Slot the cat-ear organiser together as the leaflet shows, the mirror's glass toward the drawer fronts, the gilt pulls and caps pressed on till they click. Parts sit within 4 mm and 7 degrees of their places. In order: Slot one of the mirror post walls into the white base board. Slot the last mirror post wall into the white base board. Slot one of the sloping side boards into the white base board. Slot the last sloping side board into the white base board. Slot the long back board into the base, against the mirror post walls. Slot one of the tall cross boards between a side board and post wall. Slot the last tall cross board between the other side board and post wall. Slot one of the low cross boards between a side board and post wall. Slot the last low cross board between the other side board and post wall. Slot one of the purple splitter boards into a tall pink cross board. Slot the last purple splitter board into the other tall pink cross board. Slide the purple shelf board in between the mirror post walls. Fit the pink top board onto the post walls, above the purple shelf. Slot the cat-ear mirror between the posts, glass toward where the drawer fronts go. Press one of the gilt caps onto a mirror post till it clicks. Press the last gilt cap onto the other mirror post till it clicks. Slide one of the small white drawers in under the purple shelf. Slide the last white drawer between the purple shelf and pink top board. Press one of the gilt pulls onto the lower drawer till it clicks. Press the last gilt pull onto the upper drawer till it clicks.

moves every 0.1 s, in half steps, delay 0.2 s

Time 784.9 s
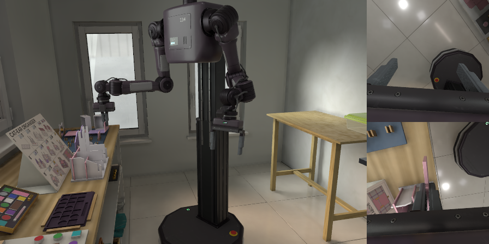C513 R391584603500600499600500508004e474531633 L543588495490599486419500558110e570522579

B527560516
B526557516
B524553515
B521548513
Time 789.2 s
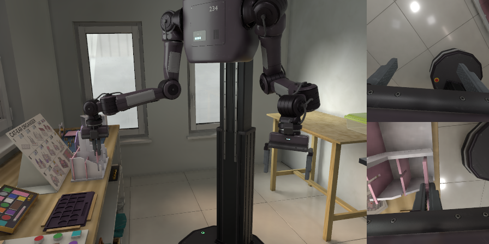C513 R400600535500600500598500518004e482530565 L577588443492599485413500549110e593522532

R501506503
R502504501
R502504501
R502504501
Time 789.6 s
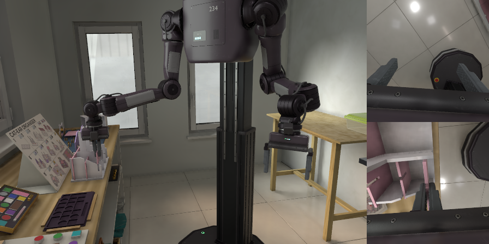C513 R399601536500600500598500518004e482530564 L577588443492599485413500549110e593522532

R502506501
R502506501
R502508501
R501508503
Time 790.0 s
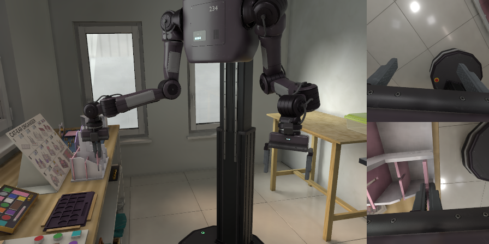C513 R400603536500600500598500518004e482530564 L577588443492599485413500549110e593522532

R501508503
R502508501
R502508501
R500506500
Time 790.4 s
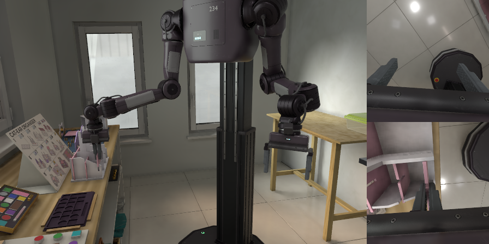C513 R400605536500600500598500518004e482530563 L577588443492599485413500549110e593522532

R500506500
R502506501
hold
R502500501
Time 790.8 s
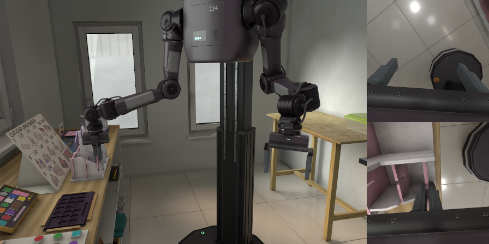C513 R399607536500600500598500518004e482530562 L577588443492599485413500549110e593522532

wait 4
R500500500
hold
R502500501
R501502503
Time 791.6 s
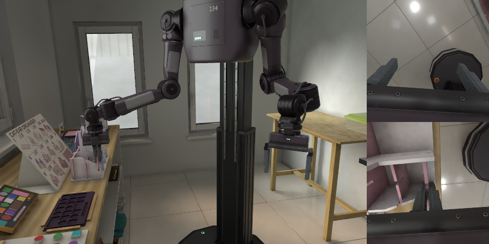C513 R399607536500600500598500518004e482530562 L577588443492599485413500549110e593522532

R501504503
R502504501
hold
R502504501
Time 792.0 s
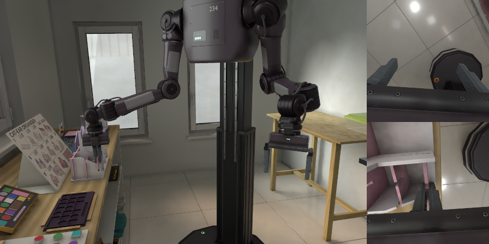C513 R399608536500600500598500518004e482530561 L577588443492599485413500549110e593522532

R501508503
R502510501
R502508501
R502508501
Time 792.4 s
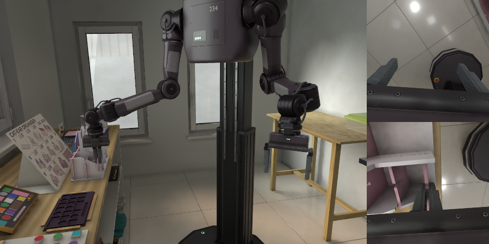C513 R399610536500600500598500518004e481530561 L577588443492599485413500549110e593522532

R499508502
R500508500
R500508500
R502510501
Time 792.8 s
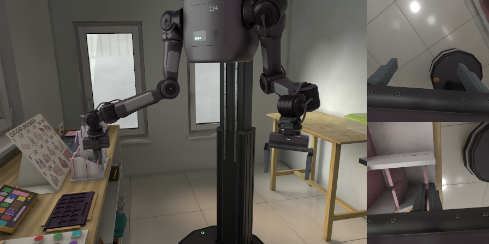C513 R399612536500600500598500518004e481530560 L577588443492599485413500549110e593522532

R501510503
R501508503
R502508501
R502508501
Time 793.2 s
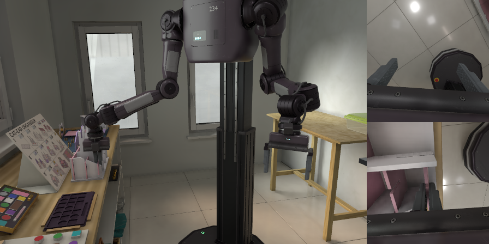C513 R399614536500600500598500518004e480529560 L577588443492599485413500549110e593522532

R502508501
R502508501
R502506501
R499504502
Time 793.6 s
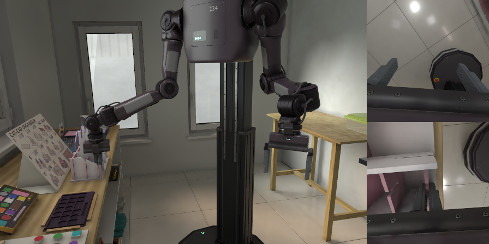C513 R399616536500600500598500518004e480529559 L577588443492599485413500549110e593522532

R499504502
hold
hold
hold
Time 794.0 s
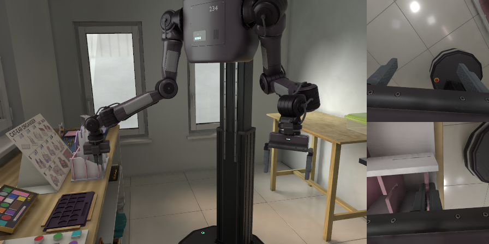C513 R399617536500600500598500518004e479529559 L577588443492599485413500549110e593522532

R502500501500500500522
hold
hold
hold
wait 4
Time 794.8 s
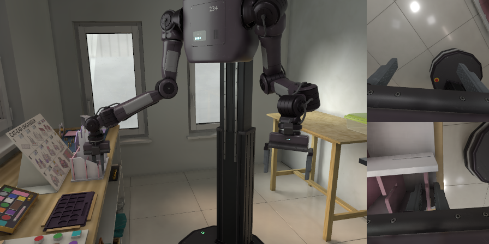C513 R399618536500600500598500518026e479529559 L577588443492599485413500549110e593522532

R501486503
R501464503
R497442501500496500500
R490422502500488500500
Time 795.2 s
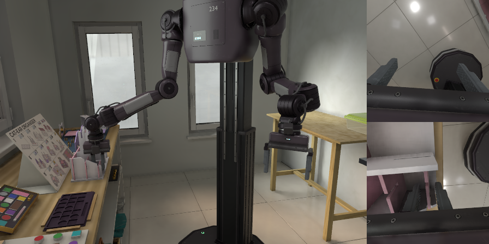C513 R399614536500600500598500517026e480529559 L577588443492599485413500549110e593522532

R479410504500478500500
R467408505498464499500
R456408505498454499500
R454406506500452500500
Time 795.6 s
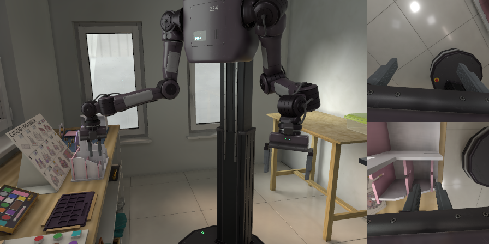C513 R395596536500600500594501534026e479530565 L577588443492599485413500549110e593522532

R456406507500452500500
R458410506500452500500
R465422505500460500500
R474440504501470498500
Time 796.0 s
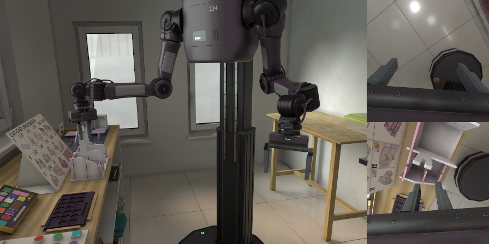C513 R385576537499600500575501566026e470528567 L577588443492599485413500549110e593522532

R483462504501482498500
R493484501
hold
R504498502499500502500
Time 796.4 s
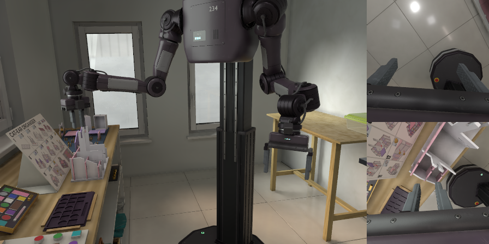C513 R380567538500600500564500577026e465527566 L577588443492599485413500549110e593522532

hold
hold
B501498497
B503493489
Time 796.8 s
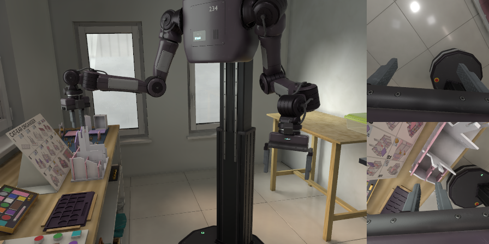C513 R381567538500600500564500577026e465527566 L577588443492599485413500549110e593522532

B506486477
B509478465
B512470454
B515464445
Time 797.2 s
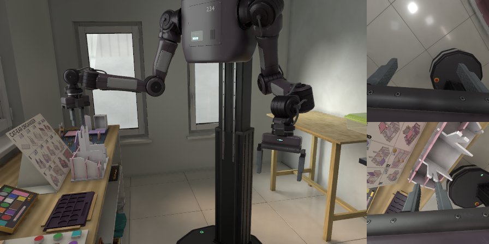C513 R375566550499600500569500572026e461527573 L565589443490599486416500555110e586522531

B516459437
R501500502 B517455431
B518453427
B518452424
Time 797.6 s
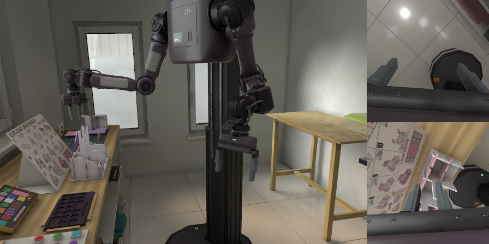C513 R359567588500600500581500558026e449527595 L526589448488599488428500570110e564522530

B518452424
B518453426
B517455430
B516459436
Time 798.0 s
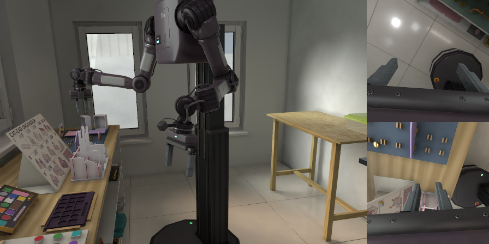C513 R352567638500600500593500538026e441527624 L482588463486599491446500584110e538522535

B514464444
R506496497500500500500 B512470452
B510476463
B507484474
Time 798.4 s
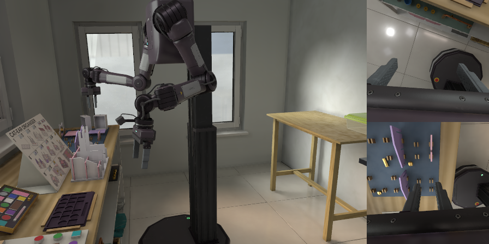C513 R354567677500600499598500521026e439527647 L451588482485599493462500592110e519522542

B504492487
hold
hold
R501496497
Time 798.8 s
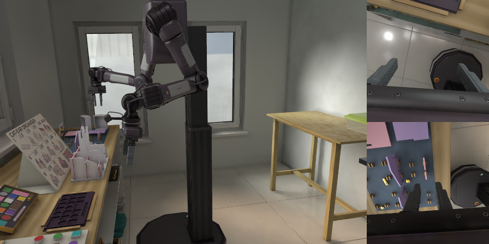C513 R356567688500600499599500516026e439527654 L443588488484599494467500594110e514522545

hold
hold
hold
hold
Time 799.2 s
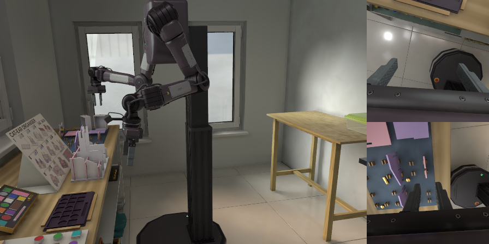C513 R356567687500600500599500516026e439527653 L444588488484599494466500594110e514522544

hold
hold
R501518497
R499542498
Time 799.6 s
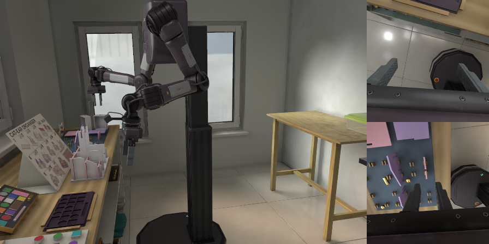C513 R356567687500600500599500516026e439527654 L443588488484599494466500594110e514522545

R497564499
R495578497500498500500
R496588495
R496592495
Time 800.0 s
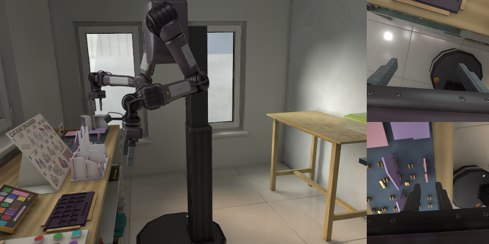C513 R355580687500600500599500517026e438527652 L443588488484599494466500594110e514522545

R496588495
R497580497501498502500
R497560499
R499538498
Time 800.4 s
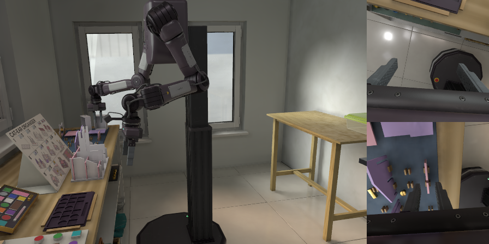C513 R354600686500600499598500517026e435526651 L443588488484599494466500594110e514522545

R499520498
R502512499
R502506499
hold
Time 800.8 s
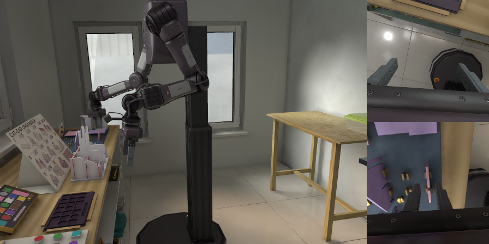C513 R354606686500600500598500518026e433525651 L443588488484599494466500594110e514522545

hold
hold
R503512501
R503526501
R503532501
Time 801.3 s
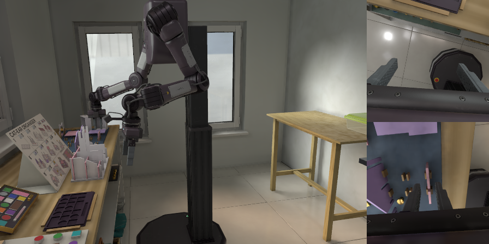C513 R353607686500600500598500518026e432524651 L444588488484599494466500594110e514522545

R502530499
R502528499
R502524499
R502514499
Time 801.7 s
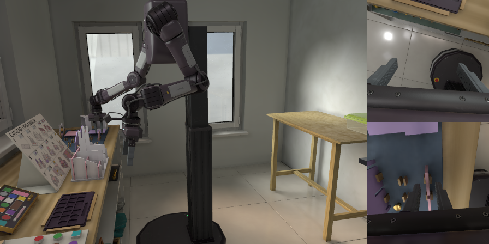C513 R353614686500600500598500518026e429523653 L443588488484599494466500594110e514522545

hold
hold
R502498499502500499474
hold
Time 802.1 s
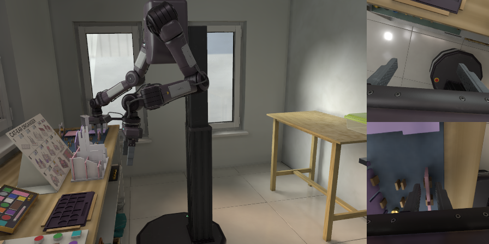C513 R353617687500600500598500518026e428522653 L443588488484599494466500594110e514522545

hold
hold
hold
hold
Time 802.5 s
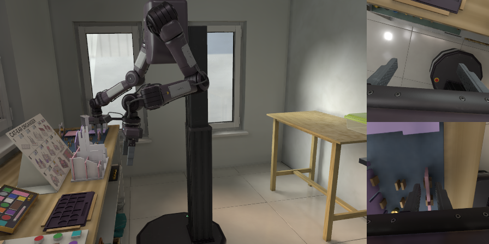C513 R353617686500600500598500518025e427522653 L443588488484599494466500594110e514522545

hold
hold
R502494499
R504480499
R504464499
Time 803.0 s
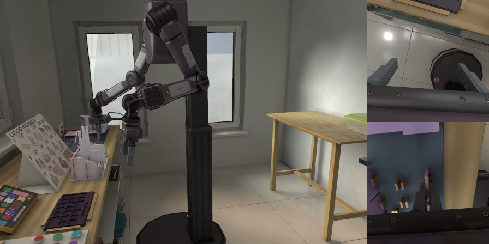C513 R353617687500600500598500518004e428522653 L443588488484599494466500594110e514522545

R504454499
R502454499
R502472499
hold
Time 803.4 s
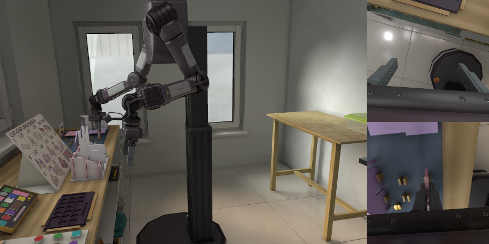C513 R354609687500600501598500518004e432524651 L444588488484599494466500594110e514522545

R502498499
hold
R502494499
R502478499
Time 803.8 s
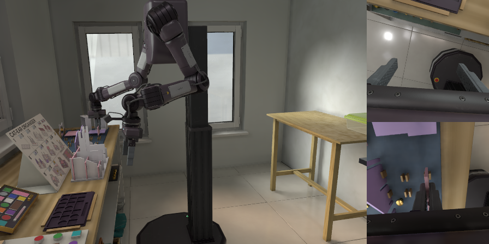C513 R353607686500600501598500518004e432524651 L443588488484599494466500594110e514522545

R502458499
R502438499
R504428499
R502436499
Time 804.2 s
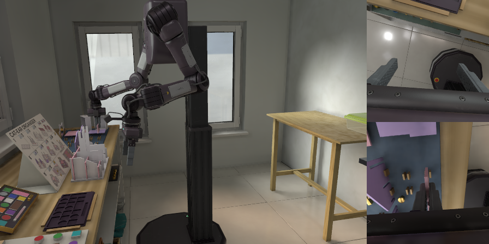C513 R353603687500600501598500518004e434525651 L443588488484599494466500594110e514522545

R502452499
R500472500
hold
hold
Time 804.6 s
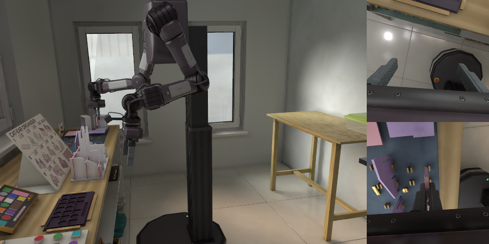C513 R354589686500600501598500518004e437526651 L444588488484599494466500594110e514522545

hold
hold
B495505506
B487514516
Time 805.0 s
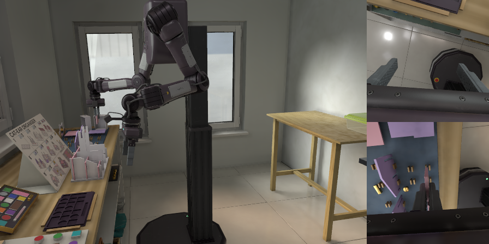C513 R353589686500600500598500518004e436526651 L443588488484599494466500594110e514522545

R507496496 B479523526
B471531535
B464538543
B459543549
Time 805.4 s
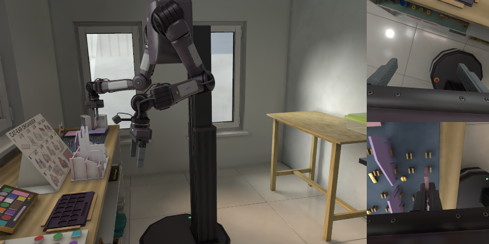C513 R356589669500600500597500525004e443527640 L461588478485599493460501591110e527522539

B457544552
B457544552
B459542549
B463538545
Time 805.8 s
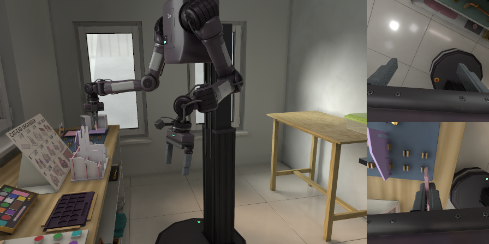C513 R368588632500600501592500539004e457526617 L501589459486599491446500584110e556522531

B469532538
B476525530
B484517519
B493507508
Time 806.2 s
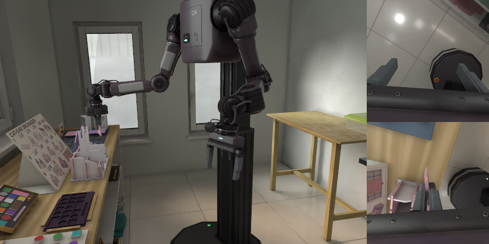C513 R381588606500600501587500550004e470526601 L533589450487599489436500577110e579522527

hold
hold
hold
hold
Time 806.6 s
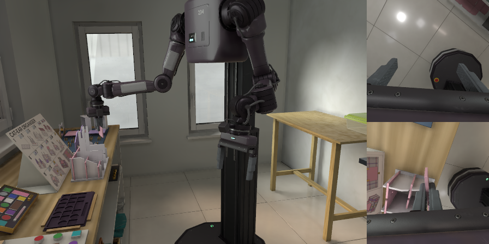C513 R382589604500600500586500551004e472526600 L536588450487599489435500576110e582522527

hold
hold
hold
hold
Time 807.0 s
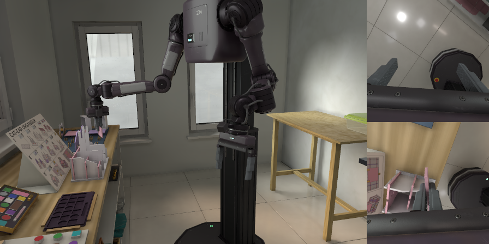C513 R382588603500600500586500551004e472526600 L537588449487599489435500576110e582522527

hold
R511510485500510500500
R522522467500522500500
R529532452500534500500
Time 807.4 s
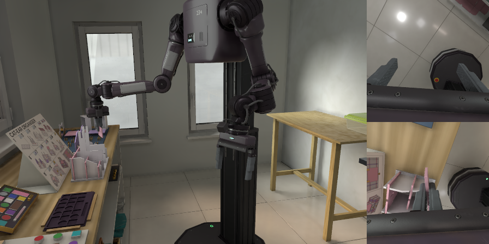C513 R383590602500600500587500549004e473526599 L536588449487599489435500576110e582522527

R531536444500538500500
R527530452500532500500
R520520467500522502500
R513512481500514502500
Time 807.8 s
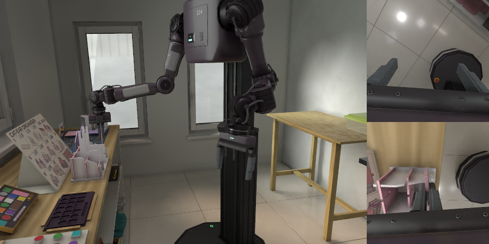C513 R388597591500600500597500525004e477528595 L537588449487599489435500576110e582522527

R509508489500508500500
hold
R502500498498502500500
hold
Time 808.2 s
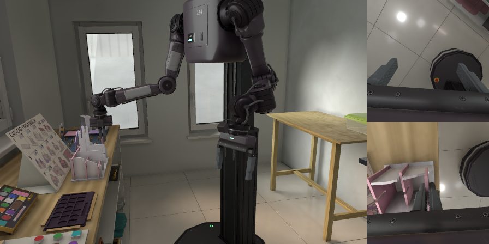C513 R390599588500600500598500518004e478528593 L536588449487599489435500576110e582522527

hold
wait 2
R502500498
R502502496
R502504494
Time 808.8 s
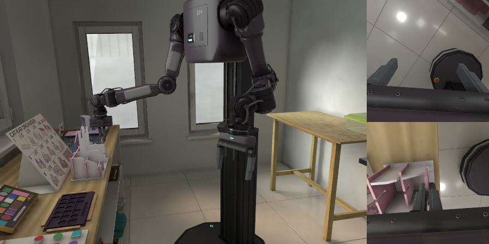C513 R390599588500600500598500517004e478528593 L536588449487599489435500576110e582522527

R502506496
R502506498
R500504500
R502504500
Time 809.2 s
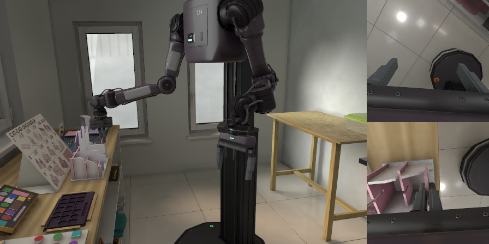C513 R390601587500600500598500518004e478528592 L536588449487599489435500576110e582522527

R502504502
R502506502
R502506500
R502506500
